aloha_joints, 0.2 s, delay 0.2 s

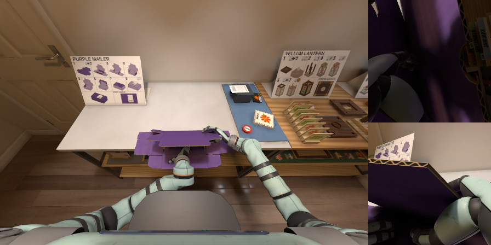R joints 6 25 -14 96 109 -49 -2, 425 -111 863, -6 89 -45, 95 19 25, 37, tips 13 21 104, 18 67 105, 5 74 105. L joints 11 7 -57 103 -17 -93 38, 376 37 803, 45 57 -69, -80 60 -2, 81, tips 13 31 89, 18 -110 90, 3 -111 91. Torso joints 291. Base. Head 0 49. Camera 107 -2 1411, 60 0 -80, 0 -100 0
[0.186, 0.125, -0.991, 1.799, -0.294, -1.616, 0.658, 1.00, 0.013, 0.031, 0.089, 0.018, -0.110, 0.090, 0.003, -0.111, 0.091, 0.098, 0.443, -0.248, 1.673, 1.908, -0.862, -0.035, 0.46, 0.013, 0.021, 0.104, 0.018, 0.067, 0.105, 0.005, 0.074, 0.105, 0.291, 0.000, 0.000, 0.000, 0.001, 0.849]

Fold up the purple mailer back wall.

[0.188, 0.119, -0.985, 1.783, -0.277, -1.629, 0.641, 1.00, 0.013, 0.032, 0.088, 0.027, -0.097, 0.097, 0.004, -0.111, 0.091, 0.277, 0.551, -0.327, 1.568, 2.043, -0.944, 0.367, 0.55, 0.013, 0.018, 0.104, 0.018, 0.071, 0.105, 0.006, 0.077, 0.105, 0.290, 0.000, 0.000, 0.000, 0.001, 0.849]
